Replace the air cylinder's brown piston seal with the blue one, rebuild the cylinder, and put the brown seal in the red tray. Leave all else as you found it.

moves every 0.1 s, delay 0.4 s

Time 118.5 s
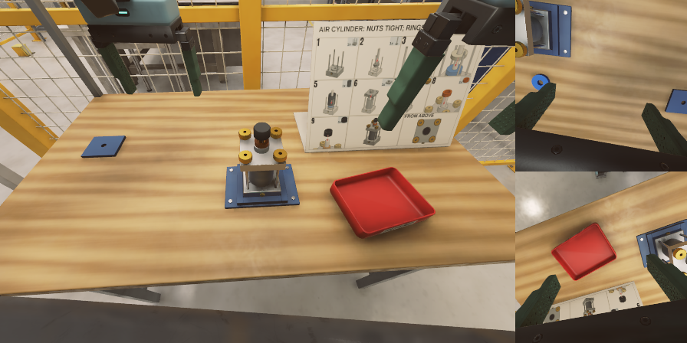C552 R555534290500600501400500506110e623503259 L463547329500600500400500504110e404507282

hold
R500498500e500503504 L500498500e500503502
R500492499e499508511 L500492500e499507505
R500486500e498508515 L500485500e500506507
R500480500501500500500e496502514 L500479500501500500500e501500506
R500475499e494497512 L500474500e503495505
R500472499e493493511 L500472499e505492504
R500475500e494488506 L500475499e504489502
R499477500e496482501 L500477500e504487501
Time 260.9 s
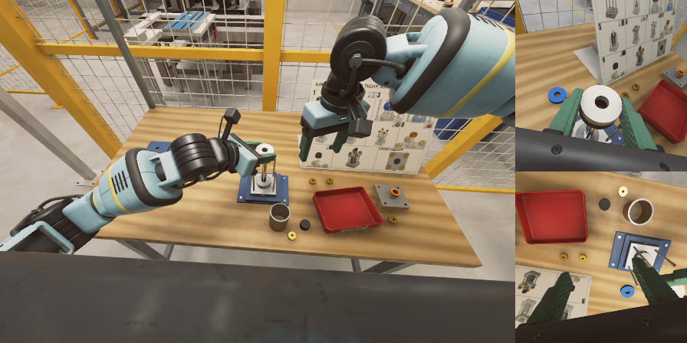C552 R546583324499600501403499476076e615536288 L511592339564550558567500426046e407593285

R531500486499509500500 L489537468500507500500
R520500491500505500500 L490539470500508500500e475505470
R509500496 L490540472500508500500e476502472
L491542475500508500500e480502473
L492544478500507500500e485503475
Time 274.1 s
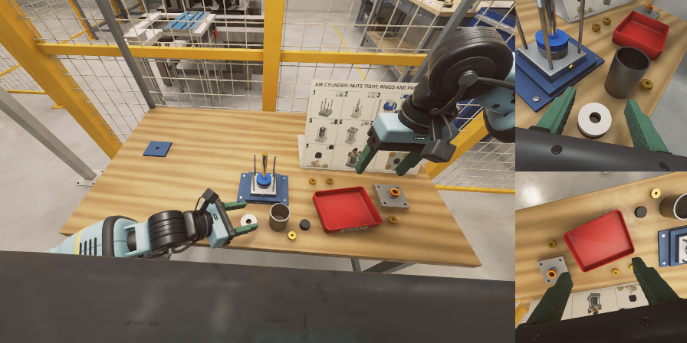C552 R571583313500600501400499506076e635539270 L500628308576550540547500412062e387599256

L500516500e505509492
L500508500
L500502500
hold
hold
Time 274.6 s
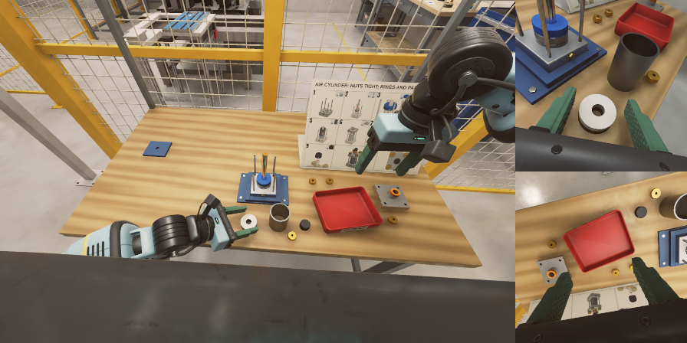C552 R571583313499600501400499506076e635538269 L500635307576550540547500412062e389603253

L500500500500500500460
L500500500500500500460
L500500500500500500460
L500500500500500500490
L500500500500500500490
L500500500500500500490
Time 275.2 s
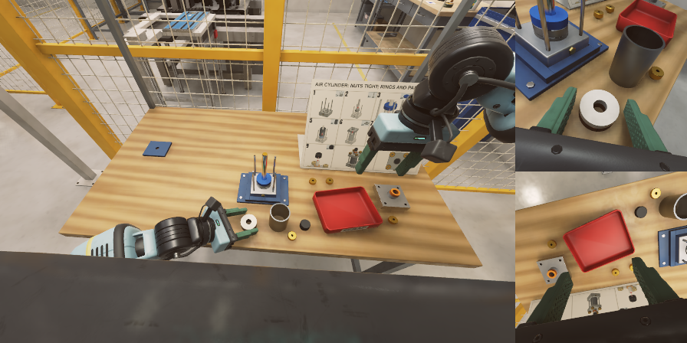C552 R571583313500600501400499506076e635538270 L500636307576550540547500412047e389603252

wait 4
L500491500
L500479501
L501467503500499500500
L502459506500498500500
L504455510500497500500e506494519
L506454516500495500500e511495524
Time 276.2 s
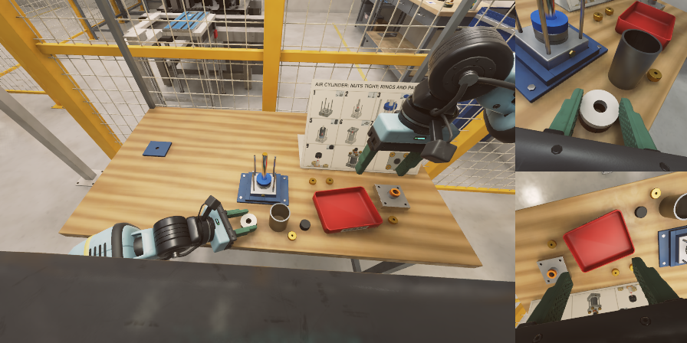C552 R571583313500600501400499506076e635538270 L500632308576550541547500412045e388602253

L507456521500493500500e517498527
L508458524500492500500e521498529
L510460527500492500500
L511462531500492500500
L512467534500493500500
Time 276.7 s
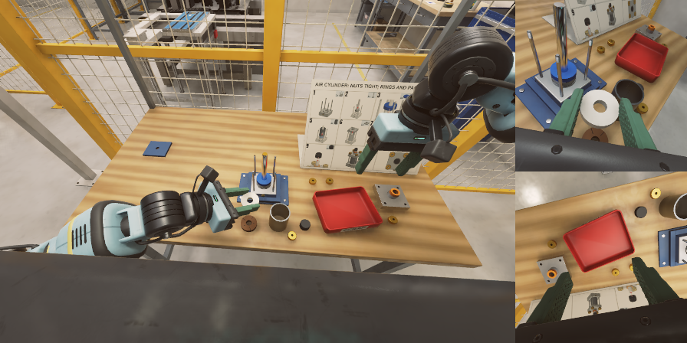C552 R571583313500600501400500506076e635538270 L503608315573550547554500416045e393600264

L513472536500494500500
L512490533500496500500
L510508527501497500500
L505514515
L501512504
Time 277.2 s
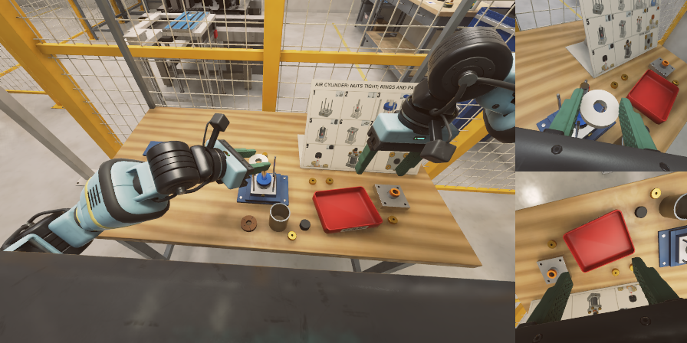C552 R571583313500600501400500506076e635538270 L509589332566551556565500424045e408596281

L499507500
hold
hold
L501502500
L501505501
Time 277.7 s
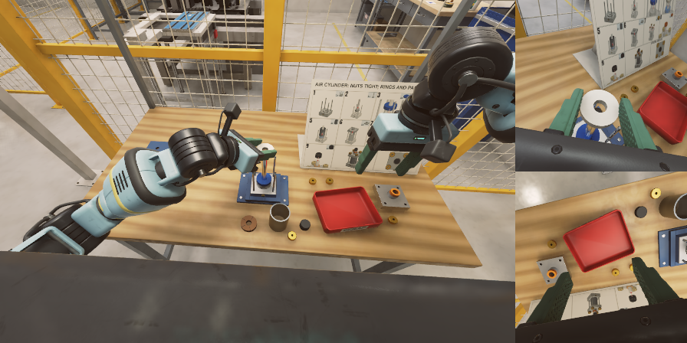C552 R571583313500600501400500506076e635539270 L512593340564550558567501426045e411598282

L500510501
L500515500
L500525500e496507491
L500534500
L500542500
L500544500
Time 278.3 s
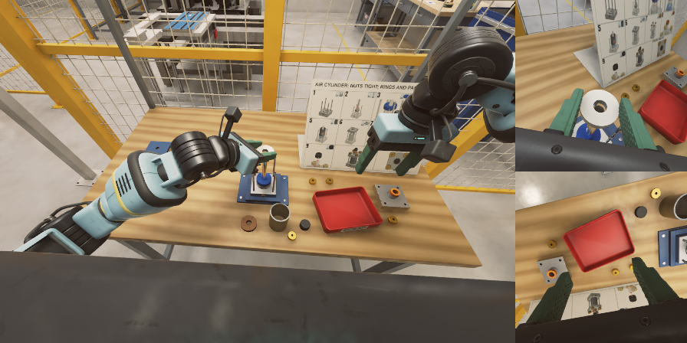C552 R571583313500600501400499506076e635538270 L512597340564550558567500426045e411600280

L500540499
L500530499
L500520500499500501500
L500513500
L500514499498499502500
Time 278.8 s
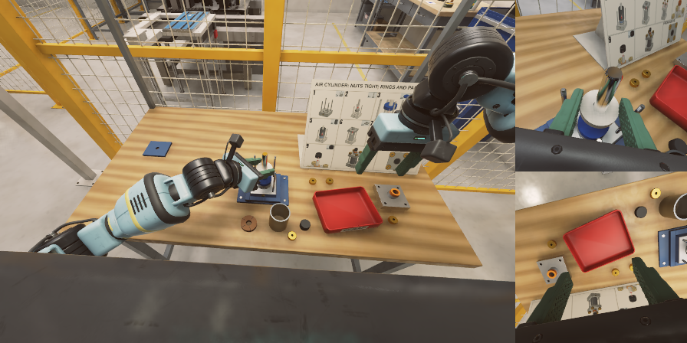C552 R571583313500600501400499506076e635538270 L512617340564550558567501426045e410607272

L500517499496499503500e501500502
L500517499496500503500
L500515499
L500509500498500502500
L500501500499500501500
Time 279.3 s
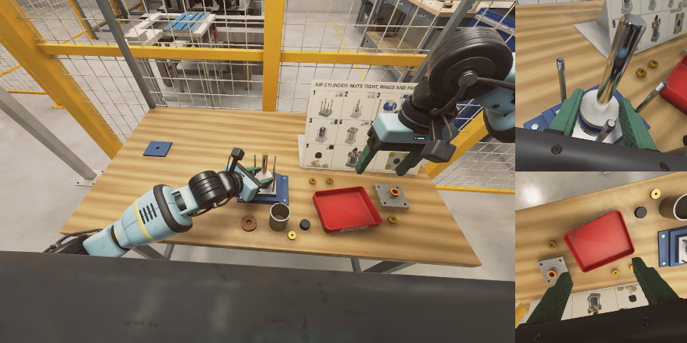C552 R571583313500600501400500506076e635539270 L512623341564550559567501426045e411608271

L500496500
L500492500
L501491499
hold
L500498500
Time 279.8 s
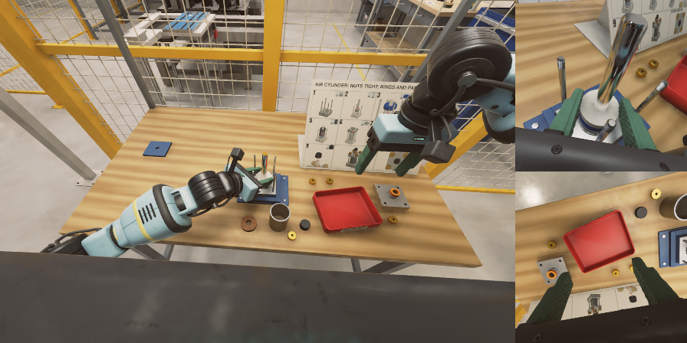C552 R571583313499600500400499506076e635539269 L511623340564550558567500426045e410607271

hold
L499500500
L500504500
L500507500
L500506500500500499500
L500503500500500499511
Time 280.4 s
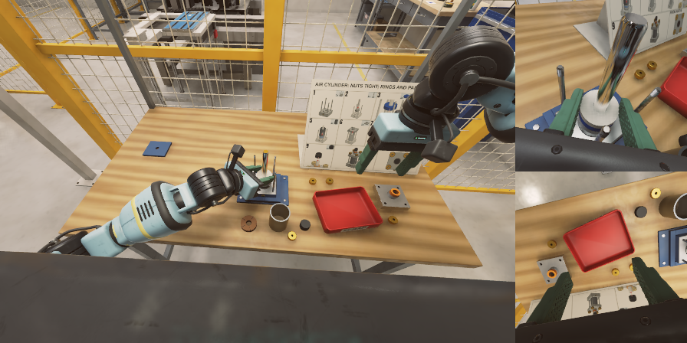C552 R571583313500600501400499506076e635538269 L512621340564551558567501426045e410607271

hold
hold
hold
hold
hold
